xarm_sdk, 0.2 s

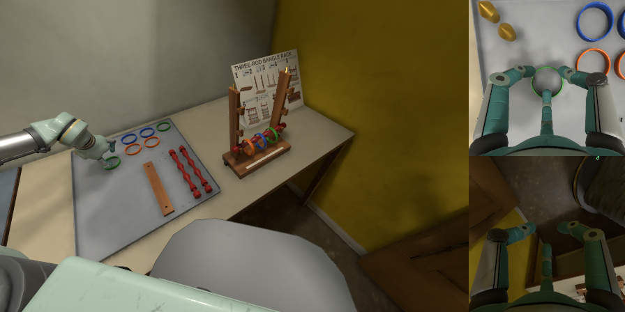R 233 -479 142, 0 0 -100, 19 98 0, 42, tips 0 -29 147, 25 14 146, -25 14 146. L 435 618 47, 33 33 -88, 93 -30 23, 46, tips 0 30 147, 26 -15 147, -30 -17 148. Base. Head 12 48. Camera 100 17 552, 65 14 -74, 21 -98 0
right.set_servo_cartesian([233.0, -479.1, 142.2, 179.8, 0.0, 169.1])
right.set_gripper_position(250)
right.move_thumb(0.0, -29.2, 146.9)
right.move_index(25.0, 14.1, 146.4)
right.move_middle(-25.0, 14.2, 146.4)
left.set_servo_cartesian([435.2, 617.7, 46.9, 165.4, -23.9, 78.0])
left.set_gripper_position(277)
left.move_thumb(0.0, 29.7, 146.7)
left.move_index(25.8, -14.9, 146.6)
left.move_middle(-29.6, -17.0, 147.6)
base.move(0.0, 0.0, 0.0)
head.move(12.0, 48.0)

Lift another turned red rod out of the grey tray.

right.set_servo_cartesian([232.9, -479.4, 142.1, 179.8, 0.0, 169.1])
right.set_gripper_position(247)
right.move_index(25.1, 14.1, 146.4)
right.move_middle(-25.1, 14.2, 146.3)
left.set_servo_cartesian([437.9, 619.3, 77.5, 165.4, -23.9, 78.0])
left.set_gripper_position(263)
left.move_thumb(0.0, 30.3, 146.5)
left.move_index(25.6, -14.8, 146.6)
left.move_middle(-26.6, -15.0, 146.6)
base.move(-0.1, 0.0, 0.0)
head.move(11.9, 48.0)
